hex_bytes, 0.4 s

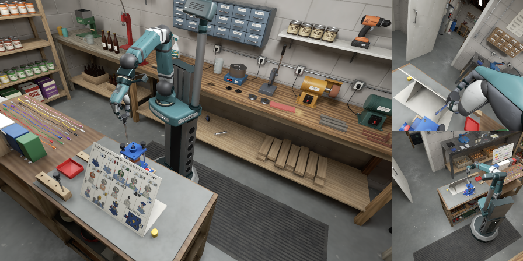R -274 551 778, 15 98 -10, -51 0 -86, 13, tips 15 27 124, 16 64 126, 7 45 63. Base. Camera 1008, 6 61 79, 100 -9 0

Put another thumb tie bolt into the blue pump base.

7C67A2B6380C8017CAFFF800800800800800800800800800800800800
